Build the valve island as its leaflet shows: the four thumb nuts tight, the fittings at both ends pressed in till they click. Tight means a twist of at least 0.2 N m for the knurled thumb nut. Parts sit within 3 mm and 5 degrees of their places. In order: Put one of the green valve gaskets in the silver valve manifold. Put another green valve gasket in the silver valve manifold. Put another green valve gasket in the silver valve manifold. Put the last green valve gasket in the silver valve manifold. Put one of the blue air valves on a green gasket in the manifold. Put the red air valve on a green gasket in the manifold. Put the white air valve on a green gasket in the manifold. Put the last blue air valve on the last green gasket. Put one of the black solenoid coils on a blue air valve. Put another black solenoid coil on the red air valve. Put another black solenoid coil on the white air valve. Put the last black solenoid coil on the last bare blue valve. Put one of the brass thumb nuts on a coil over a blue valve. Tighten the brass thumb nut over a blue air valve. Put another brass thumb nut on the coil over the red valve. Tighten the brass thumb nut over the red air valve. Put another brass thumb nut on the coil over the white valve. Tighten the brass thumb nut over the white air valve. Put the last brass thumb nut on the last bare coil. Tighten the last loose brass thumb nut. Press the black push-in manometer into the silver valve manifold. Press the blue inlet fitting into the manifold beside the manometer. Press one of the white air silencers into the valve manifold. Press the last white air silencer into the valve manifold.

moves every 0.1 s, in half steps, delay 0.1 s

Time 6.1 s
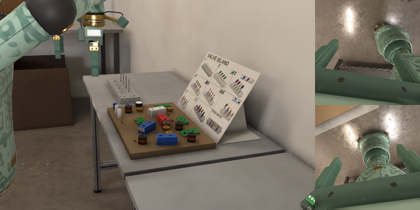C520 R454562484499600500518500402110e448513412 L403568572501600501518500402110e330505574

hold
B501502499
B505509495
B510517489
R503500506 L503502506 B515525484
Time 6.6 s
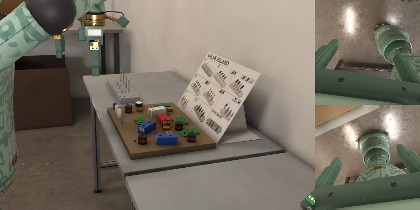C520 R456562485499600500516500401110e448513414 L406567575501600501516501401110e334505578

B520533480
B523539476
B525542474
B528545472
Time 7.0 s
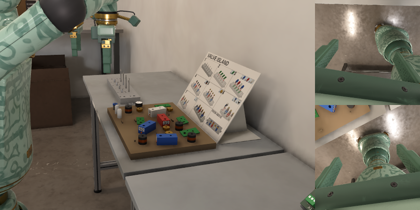C520 R464562497499600500509500400110e452513426 L421568589501600501509500400110e349505597

B529547471
B528547471
B526544473
B524540475
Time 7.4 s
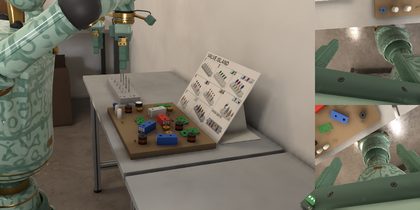C520 R476562509499600500500500400110e457513439 L441568605501600500501500400110e370505619

B521536478
B517529482
B513521487
B508513493
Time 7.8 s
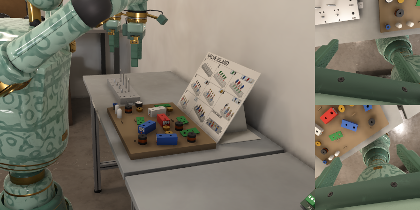C520 R484562516499600500495500400110e461513448 L454568614501600500495500400110e384505632

hold
hold
hold
L499500502
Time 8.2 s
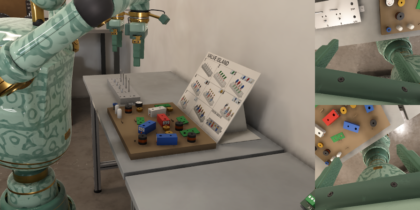C520 R484562516499600500494500400110e461513448 L455567615501600500495500400110e385505633

L501504510496496499500e497514512
L500508519492492497500e493534529
L500514526491486496500e491554542
L502524533488484497500e495574552
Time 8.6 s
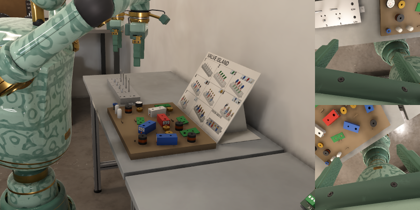C520 R485562517499600500494500400110e461513448 L455569618502600496499496400110e384508636

L508534534486484500500e506590559
L518546531486486503500e522600560
L529554521488488504500e542608556
L541558510489492505500e559610549
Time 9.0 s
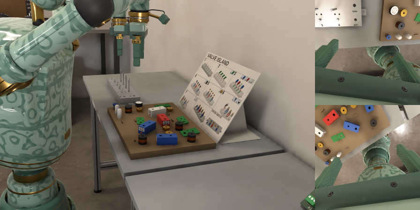C520 R485562517499600500494500400110e461513448 L459579625503599484512484402110e388534652

L553558499497496505500e579600536
L561552488504500505500e593588523
L566540479509502504500e600568511
L569526476515504503500e601548500
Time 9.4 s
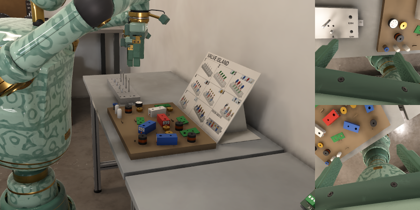C520 R485562517499600500494500400110e461513448 L472591623499599484514484402110e407553657

L564516475519506500500e596534492
Re498498499 L556508477518506498500e580516488
L544500481517504497500e561502487
L530496487512504496500
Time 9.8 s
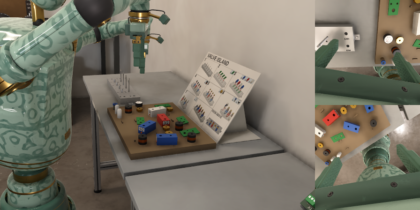C520 R485562517499600500494500400110e461513448 L484593618499600497510497401110e425557655

L514498493507502497500
hold
hold
hold
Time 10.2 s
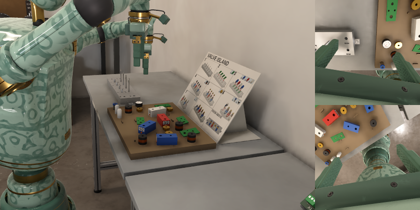C520 R485562517499600500494500400110e461513448 L486593618500600500509500400110e427557654

hold
R492508476500504500500 L508506496500498500460
R481514452500508500500 L518514490500494500460
R476520434500512500500 L523518487501492498460
R473522425500514500500 L526520486501490498476
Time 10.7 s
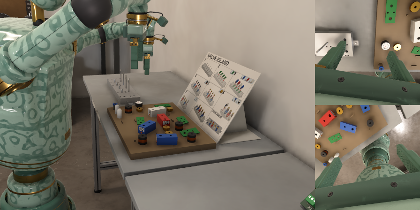C520 R482564510499600500490500400110e460515439 L489595616500600500512500401070e430558653

R470526415500514500500 L528520487500490500500
R466528406500516500500 L528520487498490499500
R465532398499518502500 L528522487498490499500
R462534394499518502500 L528522487501490498500
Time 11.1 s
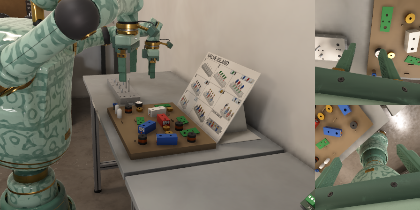C520 R475570490500600501479501402110e453520418 L495600614500600500520500402046e436560651

R461534393499518502500 L528520487501490498500
R460534390499520502500 L526520486500490500500
R460534390497520501500 L526520486500490500500
R461534393497520501500 L528522487501490498500
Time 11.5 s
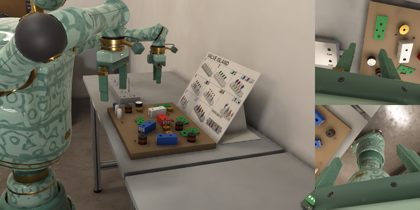C520 R467578467499600501465501406110e437529397 L502605611499600500527500404046e442562648

R462532398499518502500 L528522487499490497500
R466530403499516502500 L528522487499490497500
R469528410497516501500 L528520487500490500500
R471524421497514501500 L527520489500490500500
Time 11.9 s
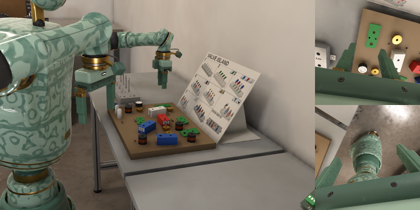C520 R459585445499600501453501412110e417542384 L508610608500600500535500406046e448564644

R476520431497512501500 L524520489501490498500
R480516444497510501500 L520516492501492498500
R488510468 L511508495
R495502489
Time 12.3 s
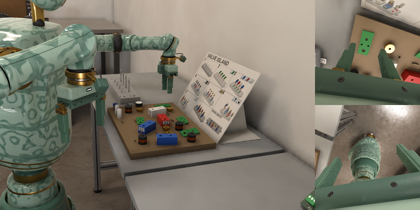C520 R454590431499600501446500416110e405552381 L513614606500600500541500409046e451566642

L500498500
R500498500500502500500
hold
R498500499500500500500
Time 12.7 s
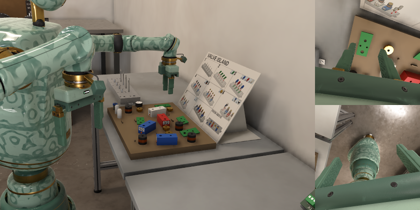C520 R454590431499600500445500416110e405552381 L513614606500600500541500409046e451566642

L497502501
R500500500 L493510500
L485520497500504500500
L481536497500506500500
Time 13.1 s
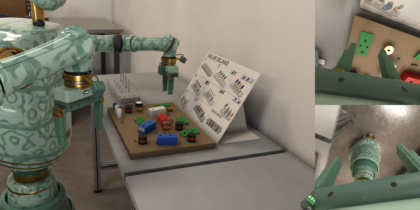C520 R454590431499600500445500416110e405552381 L512615605500600500540500408046e450567642

L478552497497506501500
L484556499
L494552498
L499538497
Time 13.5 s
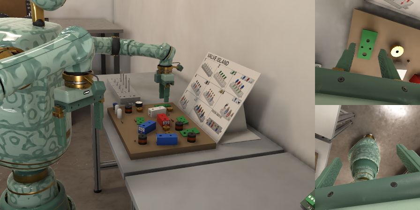C520 R454590431499600500445500416110e405552381 L509626605500600499537499407046e447572643

L498522499
L499508502
L499502502
hold
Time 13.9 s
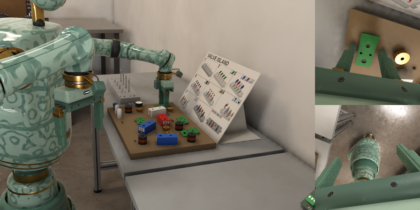C520 R454590431499600500445500416110e405552381 L509631605500600499537499407046e447573643

L498500499500500500460
L498498499500500500460
L500498500500500500469
hold
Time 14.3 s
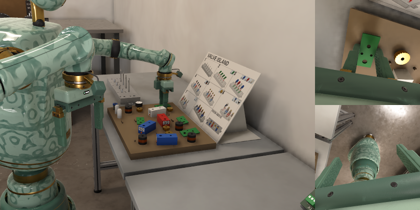C520 R454590431499600500445500416110e405552381 L509631605500600499537499407031e447573643

hold
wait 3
L500486500
L499466502
L492442509
